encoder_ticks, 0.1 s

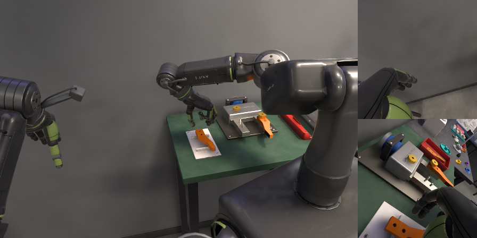R joints 121 -3 -123 59 -60 115 -26, 503 -74 80, 0 1 -100, -30 -95 -1, 40, tips 15 19 124, 24 74 125, 7 74 125, -10 40 66, -22 39 60. L joints 102 71 -60 101 84 -98 28, 450 382 182, 0 0 -100, -100 0 0, 96, tips 15 12 123, 21 -106 124, 4 -106 125, -13 -107 122, -28 -104 102. Torso joints 274. Base. Camera -126 307 545, 77 -36 -52, -46 -89 -6
3426,2010,650,2714,1360,3353,1754,40,15,19,124,24,74,125,7,74,125,-10,40,66,-22,39,60,3211,2854,1371,3200,2998,930,2365,96,15,12,123,21,-106,124,4,-106,125,-13,-107,122,-28,-104,102,274,0,0,2048

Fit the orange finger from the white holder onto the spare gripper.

3400,2022,680,2726,1326,3355,1769,40,15,20,124,24,74,125,7,74,125,-10,40,65,-21,39,60,3211,2853,1371,3199,2998,930,2365,96,15,12,123,21,-106,124,4,-106,125,-13,-107,122,-28,-104,102,274,0,0,2048
